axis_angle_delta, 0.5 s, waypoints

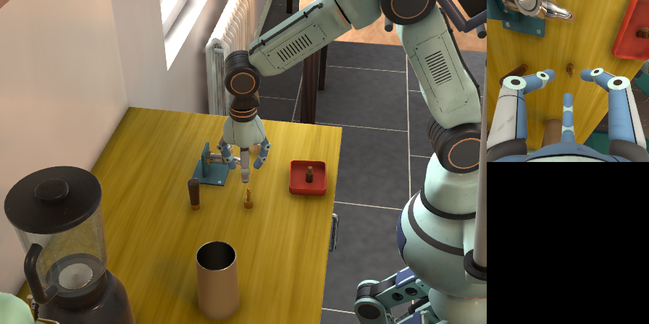R 426 103 1005, -1 -2 -100, -96 28 0, 46, tips 0 -31 146, 27 16 146, -27 15 147. Base. Camera 170 1170 1906, 18 -76 -63, -97 -22 -1

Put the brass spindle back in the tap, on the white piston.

position: -0.9 1.1 -2.3; rotation: 0.80 -0.15 0.58 0.5; gripper: 4.5; thumb: 0.0 -0.1 0.0; index: 0.0 0.0 0.0; middle: 0.0 0.0 0.0
base: 0.0 0.0 0.0
